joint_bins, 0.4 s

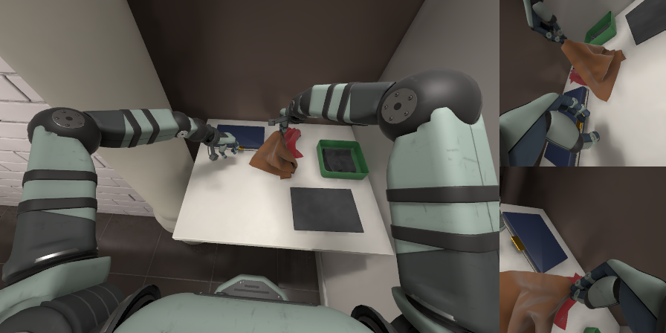R joints 124 -3 20 76 15 -11 -8, 652 -75 178, -1 0 -100, 99 17 -1, 0, tips 12 33 105, 20 40 105, 5 41 106, -8 36 47. L joints 106 29 46 84 18 -9 -72, 595 124 91, 0 -1 -100, -69 72 0, 27, tips 13 -20 104, 20 -59 105, 5 -59 105, -8 -33 56. Torso joints 787. Base. Head 5 54. Camera 129 7 670, 58 5 -82, 8 -100 0

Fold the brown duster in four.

127 128 128 128 128 128 128 0 128 128 128 128 128 128 128 128 128 128 128 128 121 117 128 115 121 119 120 53 128 123 128 128 133 128 128 132 128 128 128 128 128 128 128 128 128 128
